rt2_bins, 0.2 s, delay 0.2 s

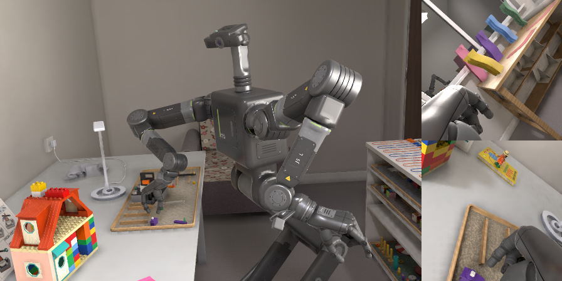R 349 -144 62, 0 0 -100, 76 -66 0, 14, tips 15 27 124, 15 67 126, 6 44 74, -10 40 66, -21 39 59. L 47 623 169, -38 25 -89, 52 -74 -42, 35, tips 15 -12 124, 15 -81 125, 7 -44 74, -10 -41 66, -22 -39 60. Base. Camera 665 1323 696, -35 -90 -24, -92 38 -7

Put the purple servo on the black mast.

0 126 128 121 128 128 128 219 128 128 128 128 128 128 128 128 128 128 128 128 128 128 128 128 128 128 128 128 128 161 128 128 128 128 128 128 128 128 128 128 128 128 128 128 128 128 128 128
